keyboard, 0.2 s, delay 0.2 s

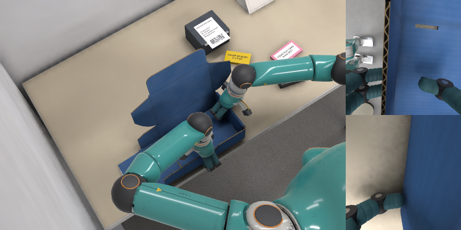R 41 1509 816, -24 97 3, -75 -16 -64, 7, tips 0 -8 125, 12 18 131, -12 15 130. L -34 1490 646, 1 100 3, -57 -2 82, 40, tips 0 28 130, 12 -29 130, -12 -29 130. Base. Camera 2315, -8 88 47, 100 9 0

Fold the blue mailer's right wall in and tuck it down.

R> x7 thumb 0 2 0 L> d31 r19 w17 i3 q6 l2 z6
